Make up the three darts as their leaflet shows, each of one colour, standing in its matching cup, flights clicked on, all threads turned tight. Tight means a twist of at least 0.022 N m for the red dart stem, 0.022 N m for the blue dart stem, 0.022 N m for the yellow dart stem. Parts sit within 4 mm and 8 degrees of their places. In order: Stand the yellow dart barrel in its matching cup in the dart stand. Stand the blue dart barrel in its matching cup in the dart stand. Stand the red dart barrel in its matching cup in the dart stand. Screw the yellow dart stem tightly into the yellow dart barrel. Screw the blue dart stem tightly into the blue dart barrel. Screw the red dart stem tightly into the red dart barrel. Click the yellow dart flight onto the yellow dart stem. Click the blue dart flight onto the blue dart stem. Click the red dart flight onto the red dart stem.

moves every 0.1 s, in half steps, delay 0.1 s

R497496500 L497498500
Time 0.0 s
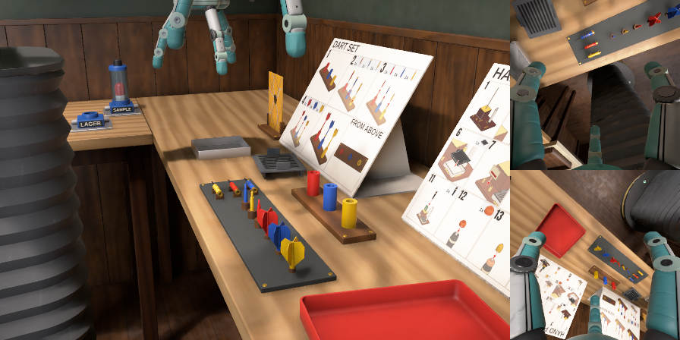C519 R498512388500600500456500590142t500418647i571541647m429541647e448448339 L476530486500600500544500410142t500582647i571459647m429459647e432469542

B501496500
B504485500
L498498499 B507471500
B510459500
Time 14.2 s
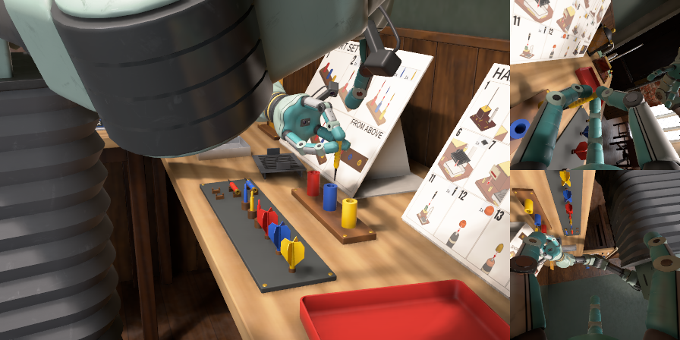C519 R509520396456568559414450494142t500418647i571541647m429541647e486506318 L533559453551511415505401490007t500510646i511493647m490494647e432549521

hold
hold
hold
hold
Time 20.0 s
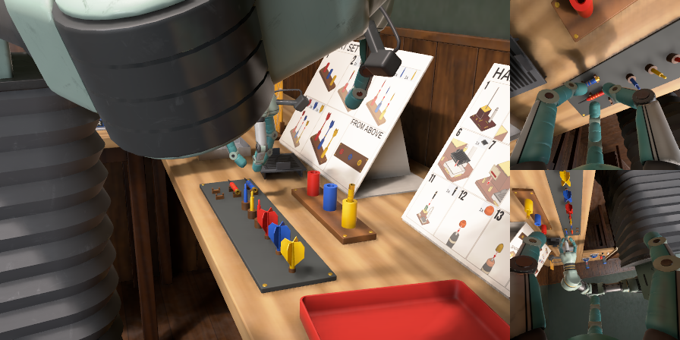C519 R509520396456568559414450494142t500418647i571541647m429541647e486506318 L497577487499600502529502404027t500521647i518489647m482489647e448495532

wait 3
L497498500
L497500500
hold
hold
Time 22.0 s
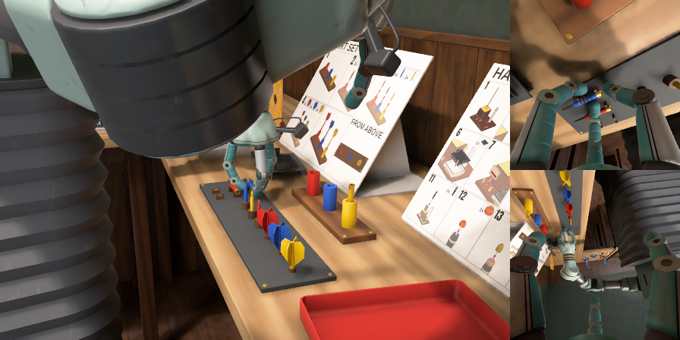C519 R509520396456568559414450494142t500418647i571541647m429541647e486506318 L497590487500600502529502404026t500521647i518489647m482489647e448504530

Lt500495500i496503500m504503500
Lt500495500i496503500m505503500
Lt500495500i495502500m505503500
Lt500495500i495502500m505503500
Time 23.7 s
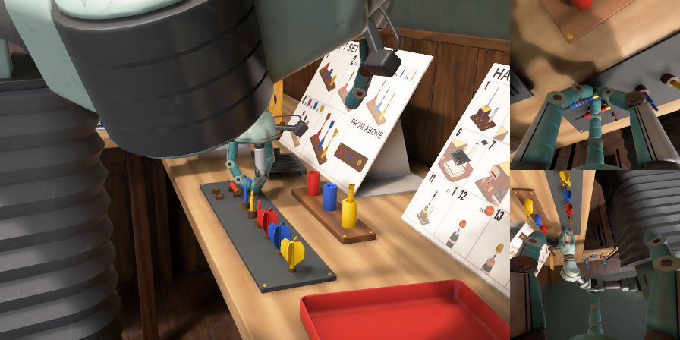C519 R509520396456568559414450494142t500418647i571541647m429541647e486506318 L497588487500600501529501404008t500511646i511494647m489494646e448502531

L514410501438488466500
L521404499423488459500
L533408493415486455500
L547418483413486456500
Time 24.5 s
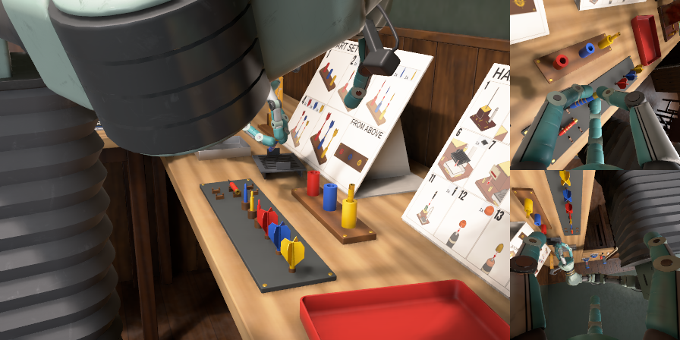C519 R509520396457568559414450494142t500418647i571541647m429541647e486506318 L509563481538568437525427436008t500511646i511494647m489494646e424519550

L588486450410490461500
L580496451415492465500
L563512453436494474500
L547524458460496483500t500498499i493502496m507502497
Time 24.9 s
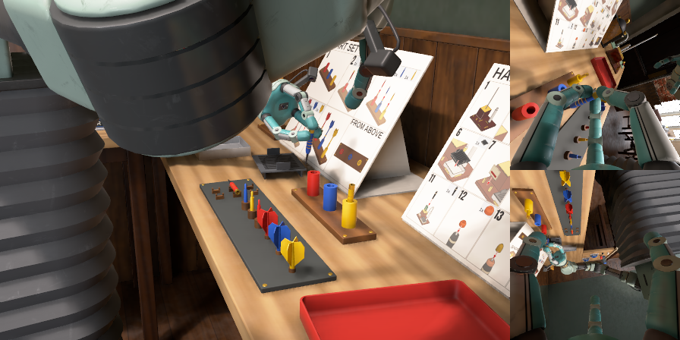C519 R509520396456568559414450495142t500418647i571541647m429541647e486506318 L524559473550524417509403478008t500511646i511494647m489494646e425542536

L527520470
hold
hold
hold
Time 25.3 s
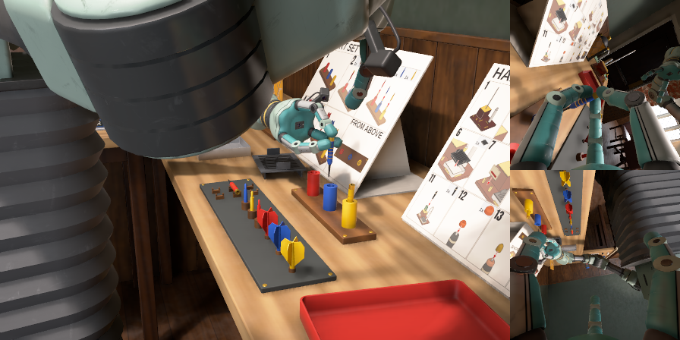C519 R509520396456568559414450494142t500418647i571541647m429541647e486506318 L530562468552505415502400495008t500511646i511494646m489494646e429550524

L497498500
hold
L497500500
L497514497497500497500
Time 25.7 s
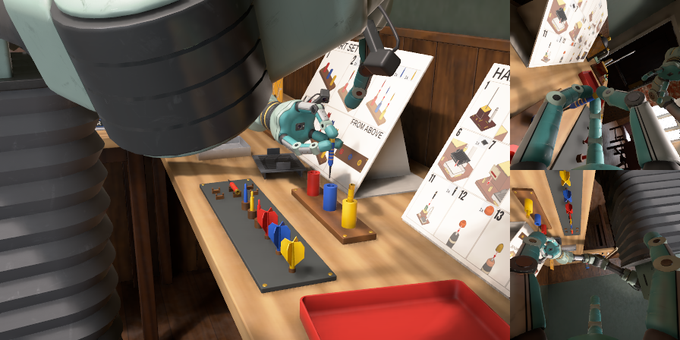C519 R509520396456568559414450494142t500418647i571541647m429541647e486506318 L531562467552505415502400496008t500511646i511494646m489494646e429550523

L498528496494500498500
L498542496
L498544496498500499500
L497544500504500501500
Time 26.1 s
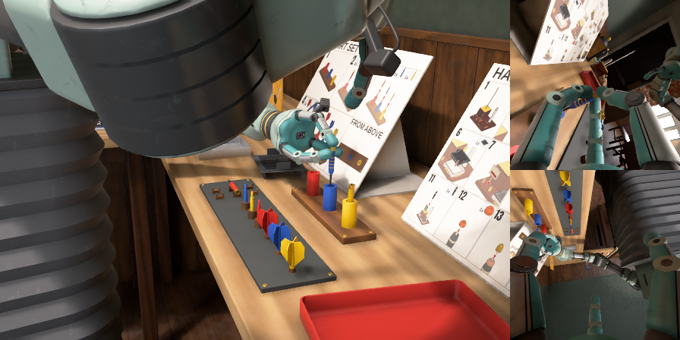C519 R509520396456568559414450494142t500418647i571541647m429541647e486506318 L531567467552502415501400498008t500511646i511494646m489494646e430552519

L497538500506500502500
L497532500509500505500
L497526500512500507500
L497520500514500508500
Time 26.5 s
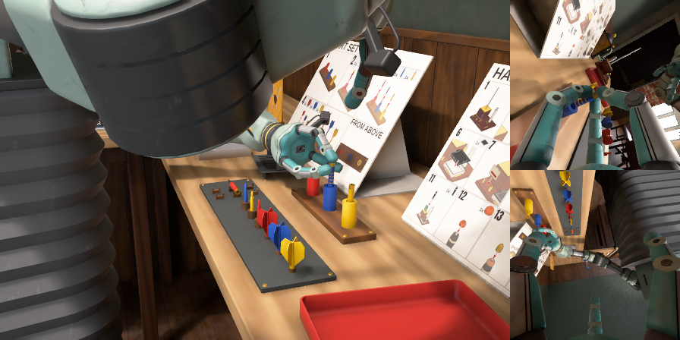C519 R509520396456568559414450494142t500418647i571541647m429541647e486506318 L531573467552506415503400495008t500511646i511494646m489494646e431553518

L496516502512500507500t500499500i495501498m505502498
L496510502i498500499m502501499
Lt500501500i501500500m499500500
L497500500502500501500t500502500i502499500m498499500
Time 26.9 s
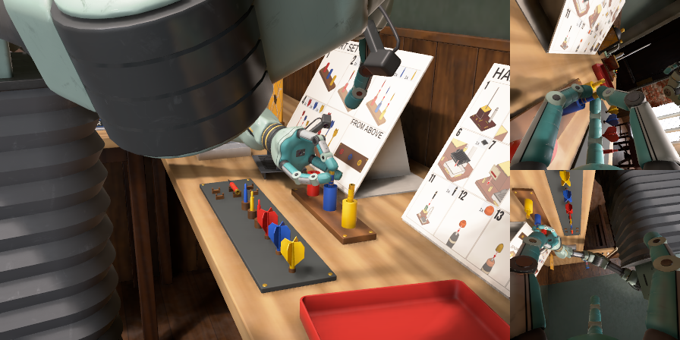C519 R509520396456568559414450494142t500418647i571541647m429541647e486506318 L531576467552513415506401489009t500511646i511494646m489494647e431552519

Lt500503500i503498500m497498500
Lt500504500i503497500m496497500
Lt500506500i504497500m495497500
hold
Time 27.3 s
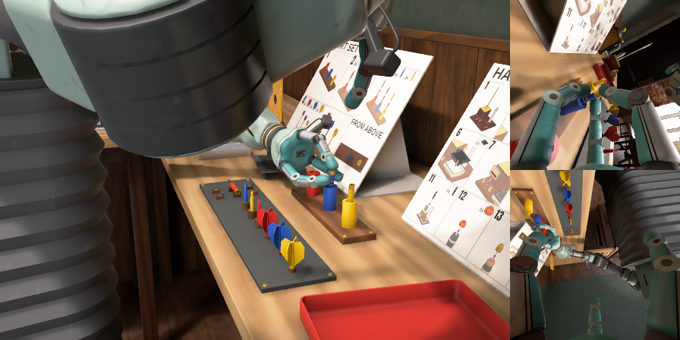C519 R509520396456568559414450494142t500418647i571541647m429541647e486506318 L531577467552513416507401489016t500516646i514492646m485492647e431551519

Lm498498500
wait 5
L496494499
hold
hold
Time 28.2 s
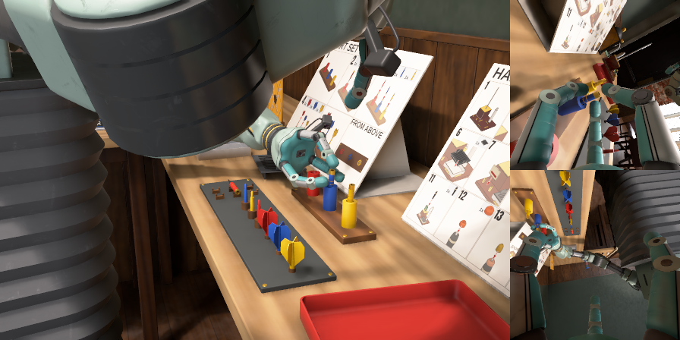C519 R509520396456568559414450494142t500418647i571541647m429541647e486506318 L531576467552513416507401489023t500520647i517490646m483490647e431551519

hold
L487484516t500502500i502499500m499499500
L478470531504500501500
L472448544518500507500
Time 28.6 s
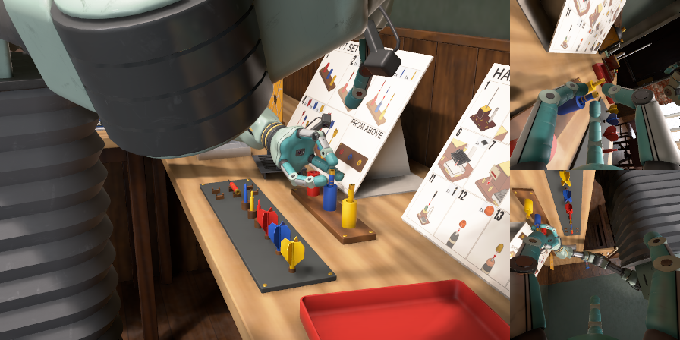C519 R509520396456568559414450494142t500418647i571541647m429541647e486506318 L530576467552514416507401489025t500521647i517490646m482490647e431551520

L467430545536502513500m499500500
L455422543555504521500
L435430540570506528500
L410450536579506533500
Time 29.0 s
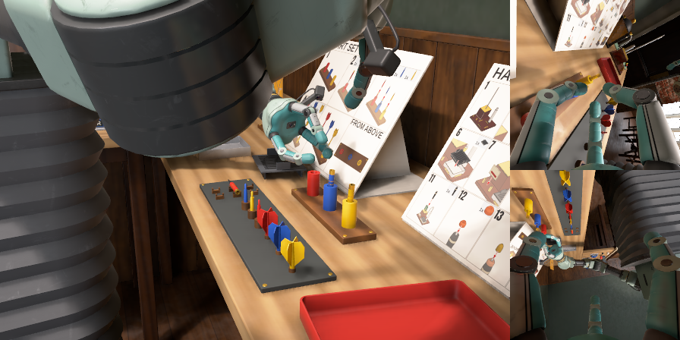C519 R509520396456568559414450494142t500418647i571541647m429541647e486506318 L525566474549534419514406469027t500522647i519489646m481489647e427543533

L388472534584508536500e499336584
L375490531585508538500e505344558
L373502531585510538500
L379514529586512540500
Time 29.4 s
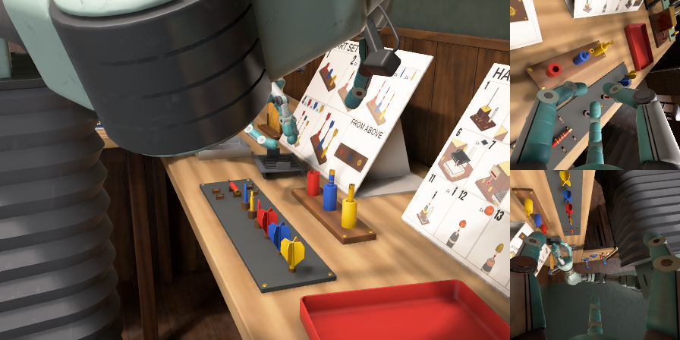C519 R509520396456568559414450494142t500418647i571541647m429541647e486506318 L508563479536573442527432432027t500522647i519489646m481489647e426518549

L393528525584514542500
L419544517579514543500
L446556510571512539500
L469558506558510533500
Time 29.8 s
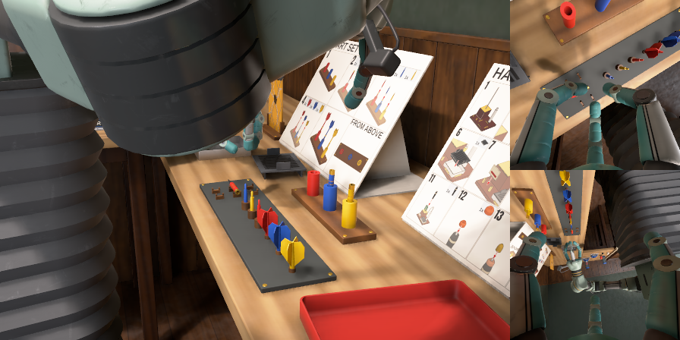C519 R509520396456568559414450494142t500418647i571541647m429541647e486506318 L492569484514596478531474409027t500522647i519489646m481489647e433499548

L483550502544508525500
L492532501
L494516501514504508500
hold
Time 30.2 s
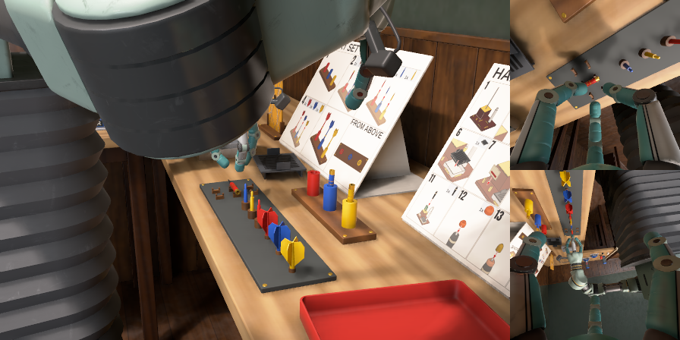C519 R509520396456568559414450494142t500418647i571541647m429541647e486506318 L489577485500600500529500404027t500522647i519489646m481489647e445494535

hold
hold
hold
hold
hold
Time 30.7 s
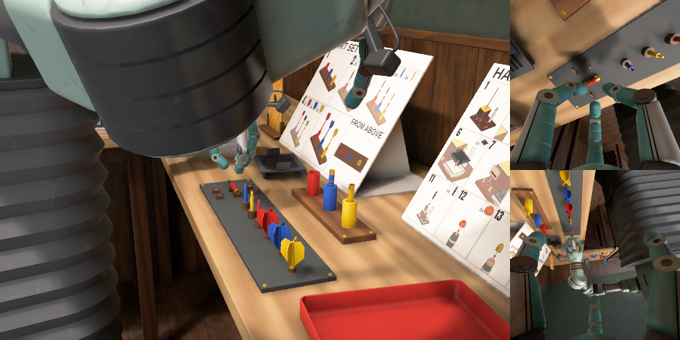C519 R509520396456568559414450494142t500418647i571541647m429541647e486506318 L489577485499600501528502404027t500522647i519489646m481489647e446494534

L497498500
L497500500
hold
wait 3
L497518500501498498500
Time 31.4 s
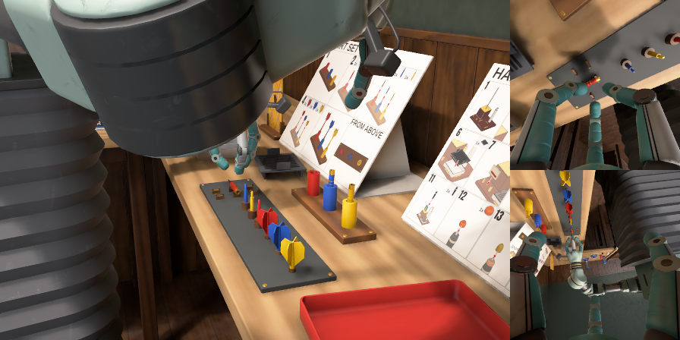C519 R509520396456568559414450494142t500418647i571541647m429541647e486506318 L489578485499600501528502404027t500522647i519489646m481489647e446494534

L497540500
L497556500
L498558499
L498548499
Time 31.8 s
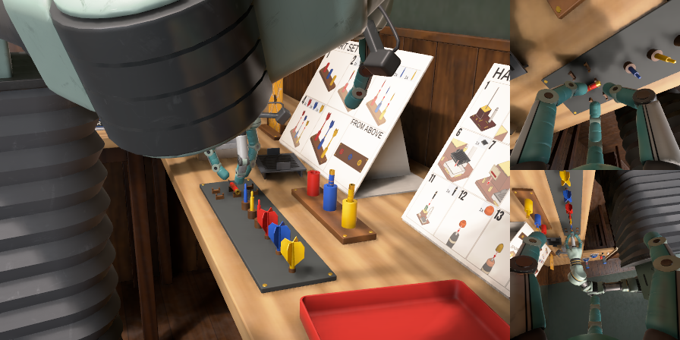C519 R509520396456568559414450494142t500418647i571541647m429541647e486506318 L489585485500600502529502404027t500522647i519489646m481489647e446499533

L497538500
L497522500
hold
hold
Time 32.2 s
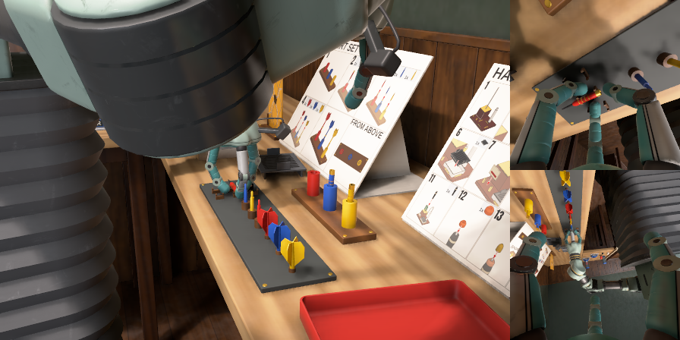C519 R509520396456568559414450494142t500418647i571541647m429541647e486506318 L489590485500600502529502404027t500522647i519489646m481489647e446502533

Lt500496500i497502500m504502500
Lt500495500i496502500m505503500
Lt500495500
Lt500495500i496502500m505503500
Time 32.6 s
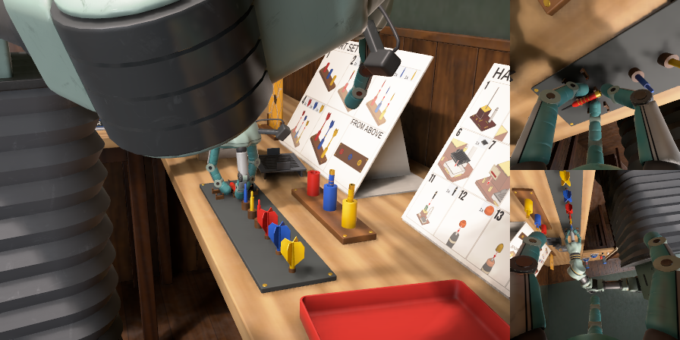C519 R509520396456568559414450494142t500418647i571541647m429541647e486506318 L489590485500600502529502404020t500518647i516491646m485491647e446503533

Lt500495500i496502500m505503500
Lt500495500i496502500m505503500
Lt500495500i496502500m505503499
Lt500499500i496502500m501501499
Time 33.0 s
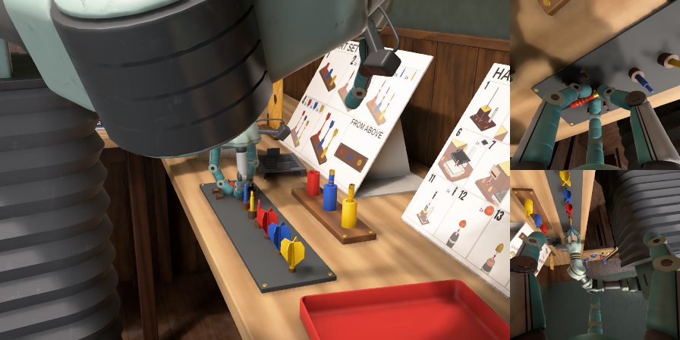C519 R509520396456568559414450494142t500418647i571541647m429541647e486506318 L489590485500600502529502404011t500513647i512493647m489494648e446503533

Lt500497498i497502498m505503497
Lt500496497i495503496m508504495
Lt500496498i496502497m507503497
Lt500498499m506503497
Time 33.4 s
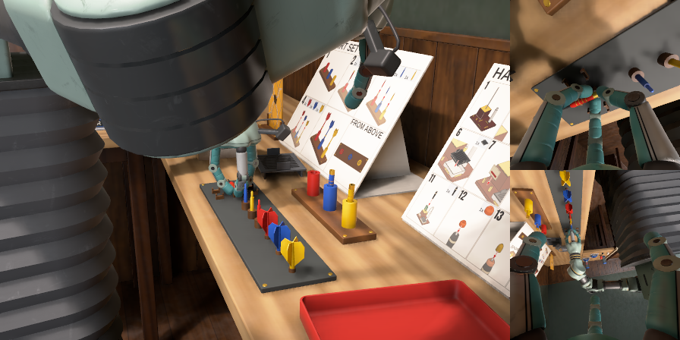C519 R509520396456568559414450494142t500418647i571541647m429541647e486506318 L489590485500600502529502404008t500511646i511494646m490494647e446503533

hold
hold
Rt500508500i493496500m507496500 L499476502498500499500
Rt500512500i490494500m510494500 L500452503494498498500
Rt500511500i490494500m510494500 L506432505479496488500
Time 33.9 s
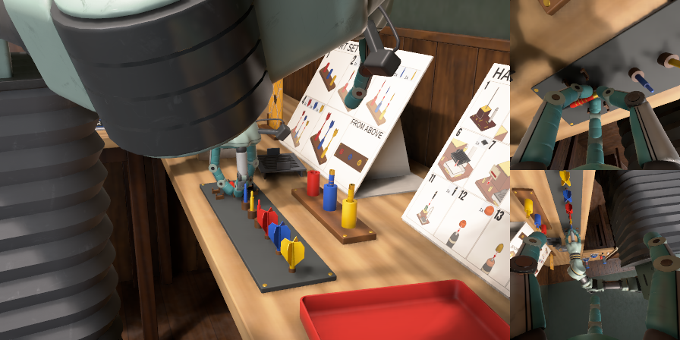C519 R509520396456568559414450494142t500420647i569540647m431540647e486506318 L489590485500600502529502404008t500511646i511494646m490494647e446503533

Rt500508499i491495499m509495499 L509422508459492477500
Rt500506500i491495500m509495500 L517414511438488466500t500497499
Rt500505500i491495500m509495500 L524408514426486458500i495501498m506503497
Rt500506500i490494500m510494500 L537412517415486455500m507503497
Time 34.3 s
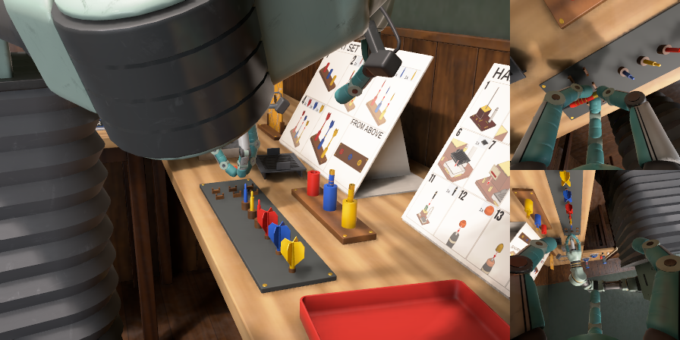C519 R509520396456568559414450494114t500433647i556532647m444532647e486506318 L491579485509598485532483407008t500511646i512494646m490494647e438501543

Rt500507500i490494500m510494500 L550420517414486454500
Rt500508500i490494500m510494500 L566436517410488456500
Rt500508500i490494500m510494500 L579450517410488456500
Rt500508500i490494500m510494500 L592464517409488457500
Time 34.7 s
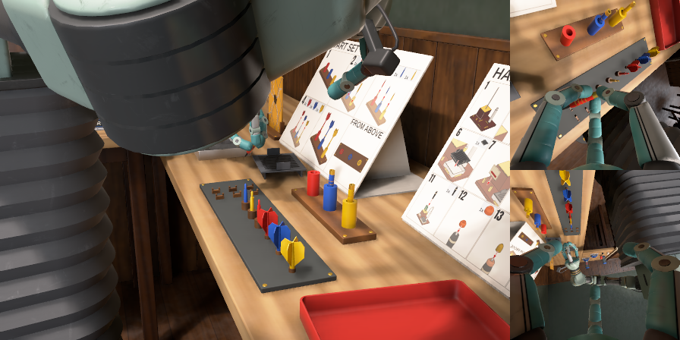C519 R509520396457568559414450494088t500443647i543525647m457525647e486506318 L500565485535573441527432432008t500511646i511493646m490494647e417517555

Rt500508500i490494500m510494500 L599474518407488459500
Rt500509500i489494500m511494500 L597484514409490460500
Rt500511500i489494500m511494500 L589494507416492464500
Rt500512500i489494500m511494500 L571510495436496472500
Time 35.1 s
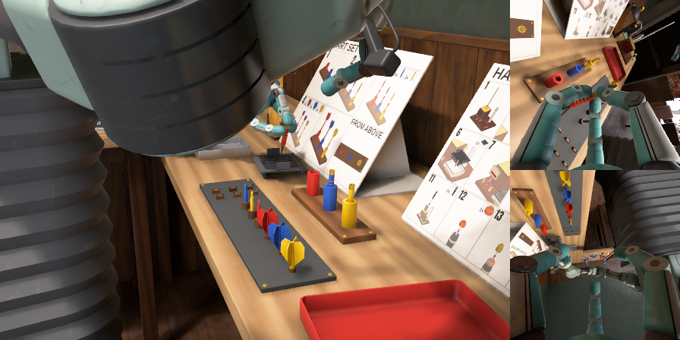C519 R509520396457568559414450495066t500452647i532519647m468519647e486506318 L514559487548535420514407467008t500511646i511493646m490494647e416534548

Rt500512500i489494500m511494500 L551522484460496483500
Rt500512500i489494500m511494500 L529520483479498491500
Rt500513500i493496500m507496500
Rt500513500i495497500m505497500
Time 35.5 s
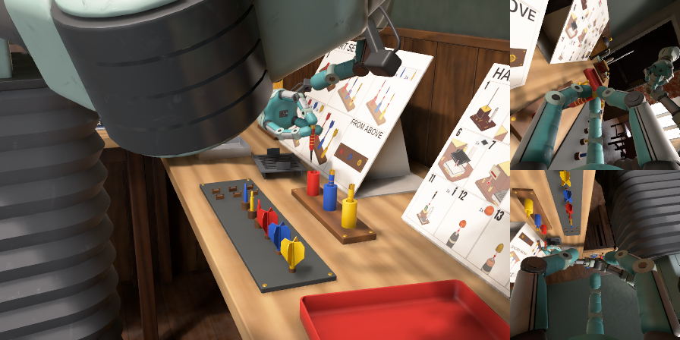C519 R509520396456568559414450494036t500467647i520512647m480512647e486506318 L524561486552506415503400495008t500511646i511493646m490494647e423546534

Rt500513500i496498500m504498500 L498498499
Rt500503498i493496497m507496497
Rt500511494i483490490m517490490
Rt500503499i496498498m504498498 L498500499
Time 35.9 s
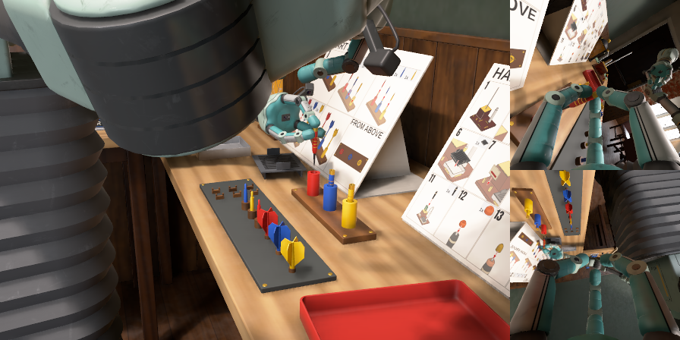C519 R509520396457568559414450494017t500481647i513508647m487508647e486506318 L525562485553504415502400496008t500511646i511493646m490494647e424547533

Rt500512496i490494494m510494494 L497512497
Rt500517493i482490487m518490487 L495528496
Rt500519489i478488482m522488482 L495538496
Rt500494504i508506504m492506504 L497542497502502501500
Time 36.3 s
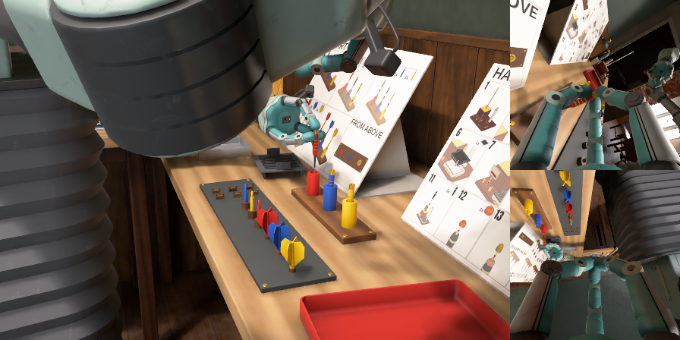C519 R509520396456568559414450494000t500491642i506502642m494502642e486506318 L525563485553505415502400496008t500511646i511493646m490494647e424547532

Rt500492504i509506505m491506505 L497542500503502503500
L497540500505500504500i494501498
L497534500506500505500
L497530500509500505500
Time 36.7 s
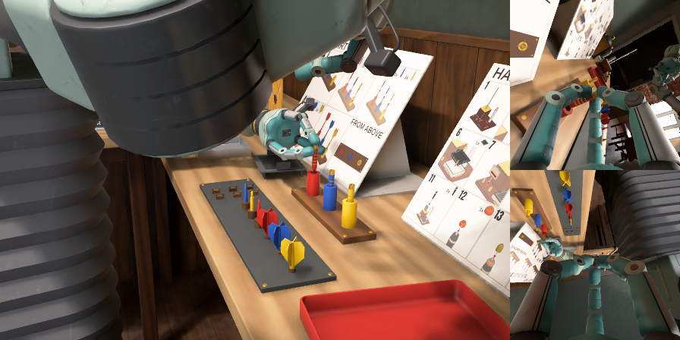C519 R509520396456568559414450494013t500485646i512506646m488506646e486506318 L525570485552506415503400495008t500511646i511493646m490494647e426548529

L497524500511500506500
Rt500501500i500501500m500501500 L497518500511500506500t500498499i495501498m505503498
Lt500499499i498500499m502501499
Lt500501500i501500500m499500500
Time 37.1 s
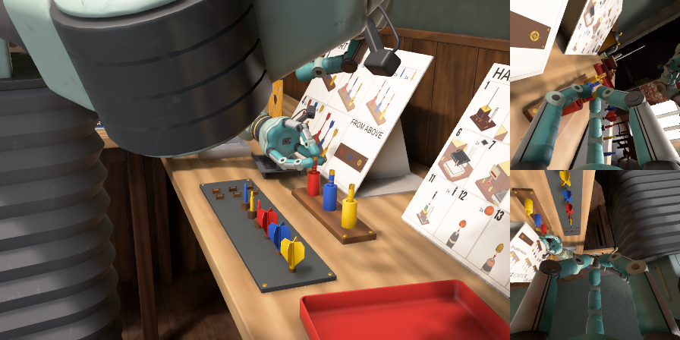C519 R509520396456568559414450494016t500484646i514508647m486508647e486506318 L525576485552512415506401489008t500511646i511493646m490494647e427548529

Lt500502500i502499500m498499500
Lt500503500i503498500m497498500
Lt500504500i504497500m496497500
Lt500507500i505497500m495496499
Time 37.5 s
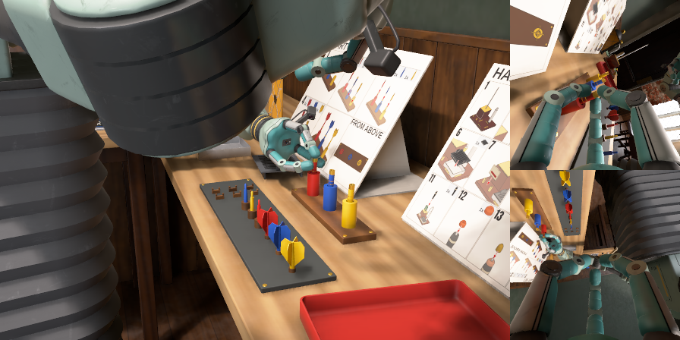C519 R509520396456568559414450494015t500485646i514508647m486508647e486506318 L525576485552514416507401488012t500513646i513493646m488494647e427548529

Li503498500
Lm497498500
hold
hold
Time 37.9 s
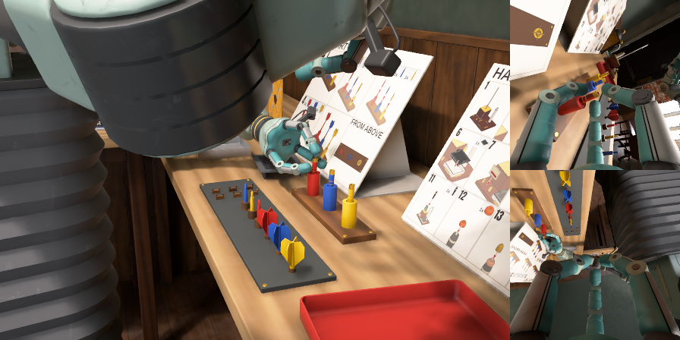C519 R509520396456568559414450494015t500485646i514508647m486508647e486506318 L525576485552514416507401488024t500520646i517490646m483490647e427548529

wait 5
R493506518503490487500 L486484514
R490518535504478475500 L477472528499498504500
R483534566508460458500 L475464534488494524500
R479548591511442442500 L479464529476490550500
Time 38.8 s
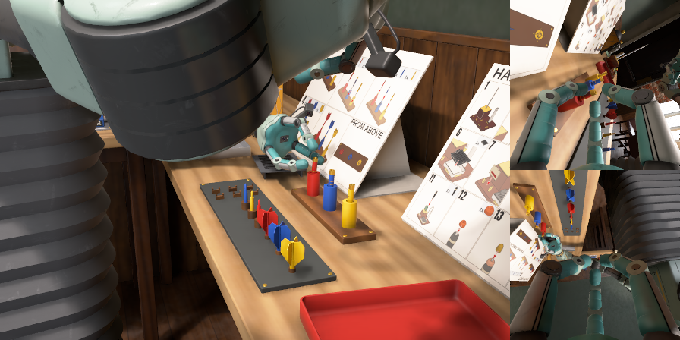C519 R508521399458570557411456488015t500485646i514508647m486508647e487507319 L524574487552514416508401489024t500520646i517490646m483490647e425548531

R474562612512424430500 L485464522457484579500
R473570627511412422500 L487464516446478600500
R471576636509402422500 L490462512439472615500
R470578640507396424500 L488462511435470620500
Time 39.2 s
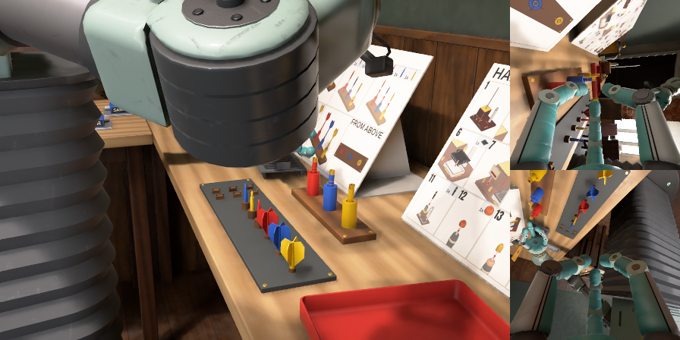C519 R505534418466583544417496445015t500485646i514508647m486508647e497513334 L522569491553518417554417516024t500520646i517490646m483490647e421543539

R469578641504392428500 L488460511434466621500
R469578641501388432500 L487462513434464621500
R469580641497386436500 L487464513432462620500
R470582637494382441500 L487466513432460620500t500496500i497502500m504502500
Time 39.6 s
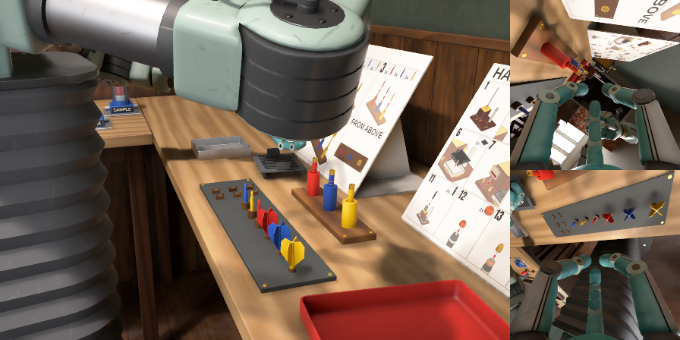C519 R501545437476592530458518411015t500485646i514508647m486508647e505514351 L521564492554523419583468546024t500520646i517490646m483490647e419537544

R471590623488380447500 L486468514431458619500i496502500m505503500
R476598604486380453500 L483468515432456617500t500496500i496502500e500432536
R481606575483386461500 L481470518430454616500t500496500i496502500m505503499e495428535
R488606547482398468500 L478474518430452616500t500496500i496503500m505503499
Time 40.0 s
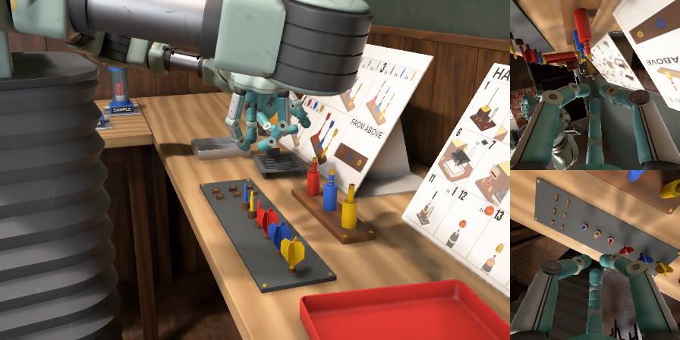C519 R497560456489599513525515405015t500485646i514508647m486508647e511511376 L519560495556529422567539563015t500516646i514492646m487492647e418528551

R493592525483416476500 L477480520430450613500t500496500i496503500m504503500
R495574509485438483500 L477488520431450611500t500496500i496503500m504502500
R497546503492462491500 L477502520438454599500t500496500i496502500m504502500
R498522499497480495500 L479518517448460584500t500496500i496502500m504502500
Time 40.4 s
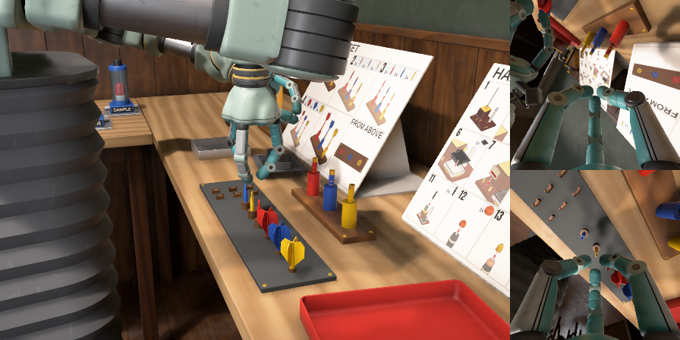C519 R496576461500600500567501426015t500485646i514508647m486508647e511511391 L515557499557535425504589545003t500510646i509495647m492495647e415515557

L484534513465474556500t500496500i495502500m504503500
L491544505t500495500i495503500
L496534502493494512500t500497498i495503497m505503497
L497520497t500495497i493504496m507504496
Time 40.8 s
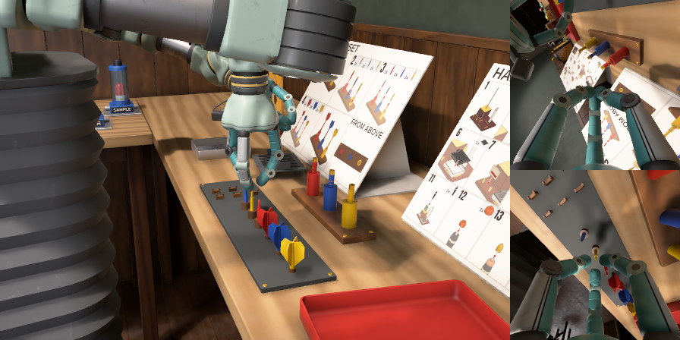C519 R496577461501600500570500429015t500485646i514508647m486508647e511511392 L513563501556537426478593530000t500508648i507496648m493496648e415514557

Lt500495497
Lm507504497
hold
L498498499t500495498
hold
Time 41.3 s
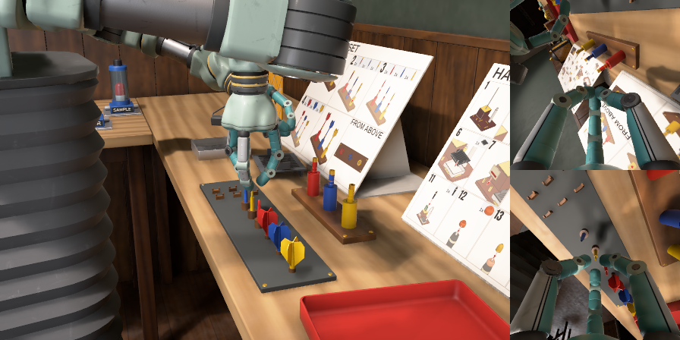C519 R496577461501600500570500429015t500485646i514508647m486508647e511511392 L513564501556538427477593530000t500508647i507497647m494497648e415516557

hold
R500498497
R499498494
hold
Li494503497
R500498497
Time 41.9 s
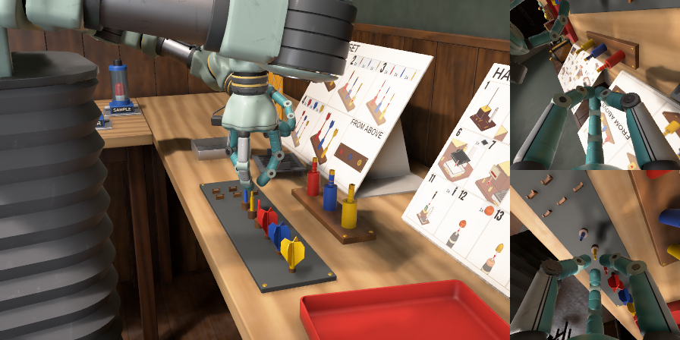C519 R497577460501600500570500429015t500485646i514508647m486508647e511511391 L513565501556538427477593530000t500508647i507496647m494497648e415516557

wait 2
R498520499 Lt500496498m506503497
R500540500499500502500
R498552499e491540505
R500548500e491538505
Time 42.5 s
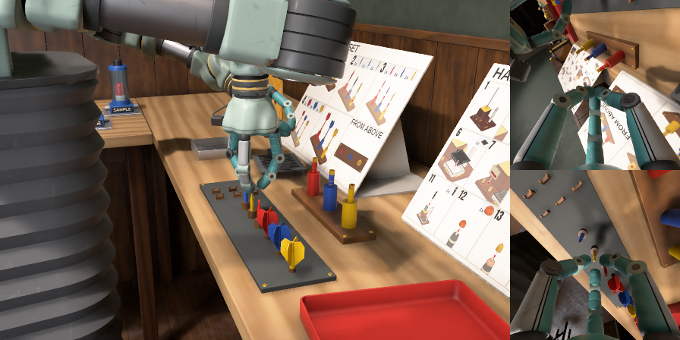C519 R497580460500600500570500429015t500485646i514508647m486508647e510514392 L513565501556538427477593530000t500508647i507496648m494497648e415516557

R498532499e493528502
Li495504497
hold
Rt500503500i496498500m504498500
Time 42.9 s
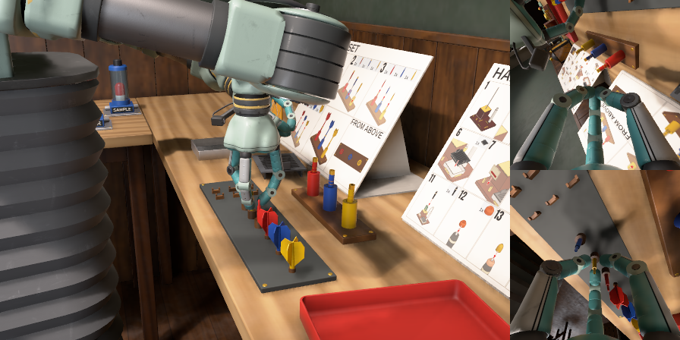C519 R497586460500600500570500429015t500485646i514508647m486508647e509517392 L513565501556538427477593530000t500508647i507497648m494497648e415516557

Rt500504500i496497500m505497500
Rt500504500i495497500 Lm506503496
Rt500504501i495497500m505497500
Rt500504501i495497500m505497500
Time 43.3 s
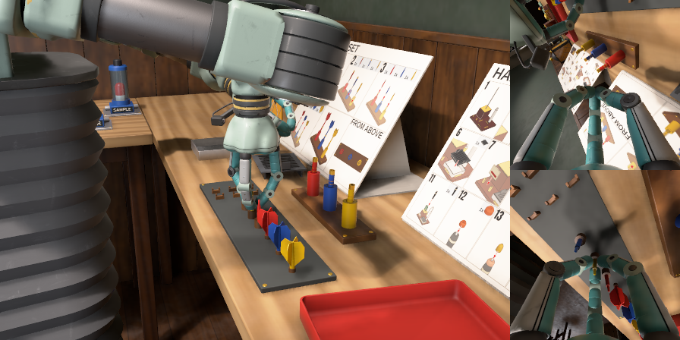C519 R497586460500600500570500429007t500488646i510506647m490506647e509518392 L513565501557538427477593530000t500508647i507497648m494497648e415516557

Rt500505500i495497500m503498500
Rt500504497i494497496m505497496 Lm505502497
Rt500507494i489494492m511494492
Rt500511493i486491489m515491489
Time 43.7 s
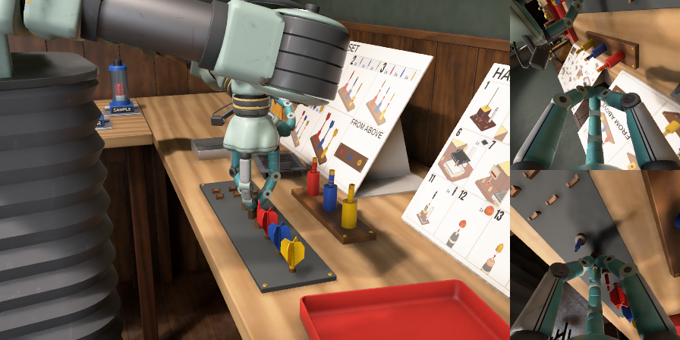C519 R497586460500600500570500429003t500491648i508505648m492505648e509517392 L513565501557538427477593530000t500508647i507497647m494496647e415516557

Rt500510494i487492491m514492491
hold
Rm513492492 Lt500497498
hold
